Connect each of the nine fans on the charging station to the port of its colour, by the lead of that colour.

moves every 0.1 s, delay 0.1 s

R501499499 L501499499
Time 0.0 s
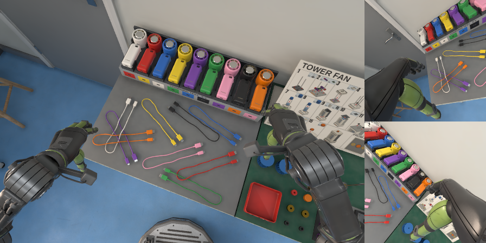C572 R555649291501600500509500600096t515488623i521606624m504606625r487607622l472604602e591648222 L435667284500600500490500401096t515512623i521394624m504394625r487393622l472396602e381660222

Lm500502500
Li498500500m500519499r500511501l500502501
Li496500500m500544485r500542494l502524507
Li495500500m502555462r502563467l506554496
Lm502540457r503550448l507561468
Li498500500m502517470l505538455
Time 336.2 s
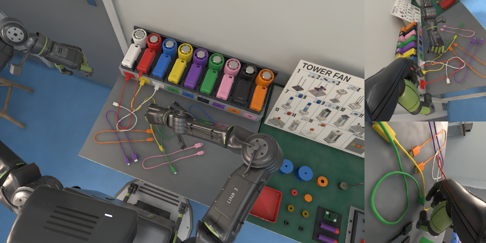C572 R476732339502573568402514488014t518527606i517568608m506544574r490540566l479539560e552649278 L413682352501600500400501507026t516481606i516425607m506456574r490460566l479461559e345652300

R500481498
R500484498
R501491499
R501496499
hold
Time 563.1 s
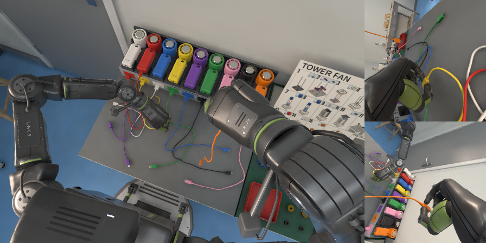C572 R524601289528585545415499553001t519536607i518558608m507545563r490543556l478542551e570614224 L483732324542589517456503590000t523463605i518441609m507455562r490457556l478458551e386667327

L499518492499509500500
L499515497t499494497i501507496
L499507499t500498499i500502499
L499504499t500501501i500499500
Lt501504502i500497501
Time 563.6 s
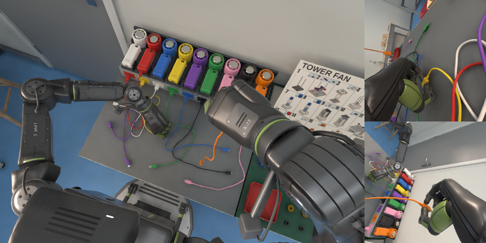C572 R524601289528585545415499553001t517536607i519558608m507545563r490543556l478542551e570615224 L483738321544589511467505594000t523463604i518441608m507455562r490457556l478458551e388671327

Lt501506502i500495501
Lt498510502i500493500m500501505r500500503l501502502
Lt496511503i499493500m500502507r500501504l500501503
Lt495511504m500501508r500502507l501502506
L499503500500500500500t495510504m500500506
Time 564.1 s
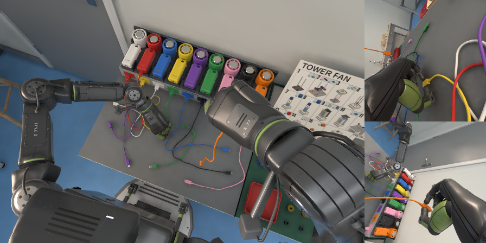C572 R524602288528585545415499553001t517536607i519558608m507545563r490543556l478542551e570615224 L483738321544589511467505594009t519470604i518434607m507457568r490458559l478460553e388671327

Lt497506503i499498500m499500505r500501506l501501505
L499502501t500498500i500504499m500500502r500500502l500500502
L499496500501499499500t502492498i501507497m500500498r500500498l500499499
L499491500502498498500t503490497i502510496
L497490498505494494500i501507498m500500497r500500497l501499497
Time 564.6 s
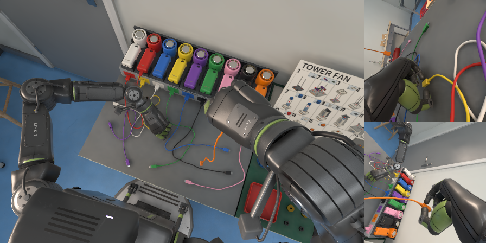C572 R524602289528585545415499553001t517536607i519558608m507545563r490543556l478542551e570615224 L483737321544589512467504594007t517469605i518437606m506457572r490459563l478460558e387670327

L495492496508489490500t500504502i499496503m500500502r500500502l500501502
L493493495509487488500r500501503l500501503
L494494496510487487500e476488492
L496495496508489489500t500503501m500500502r500500502e485486495
L497496497506492492500i500499500
